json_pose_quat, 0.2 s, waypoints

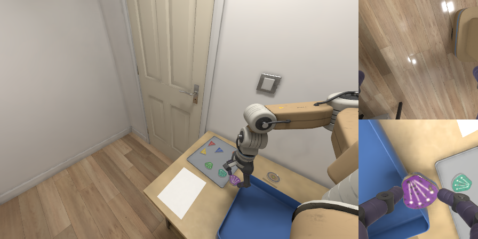R 258 -410 140, 0 0 -100, 99 -16 0, 40, tips 0 -26 146, 0 31 146. L 135 616 339, 0 0 -100, 0 -100 0, 126, tips 0 75 146, 0 -74 147. Base. Head -30 35. Camera 96 -43 675, 71 -41 -58, -50 -87 0
{"right": {"position": [0.258, -0.410, 0.140], "rotation": [0.002, 0.761, 0.649, -0.001], "gripper": 0.040, "thumb": [0.000, -0.026, 0.146], "index": [0.000, 0.031, 0.146]}, "left": {"position": [0.135, 0.616, 0.339], "rotation": [0.001, 1.000, 0.000, -0.002], "gripper": 0.126, "thumb": [0.000, 0.075, 0.146], "index": [0.000, -0.074, 0.147]}, "base": [0.000, 0.000, 0.000], "head": [-0.521, 0.612]}

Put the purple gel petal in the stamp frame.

{"right": {"position": [0.257, -0.410, 0.140], "gripper": 0.025, "thumb": [0.000, -0.017, 0.144], "index": [0.000, 0.017, 0.143]}, "left": {"position": [0.134, 0.616, 0.339]}, "base": [-0.051, -0.018, 0.000]}
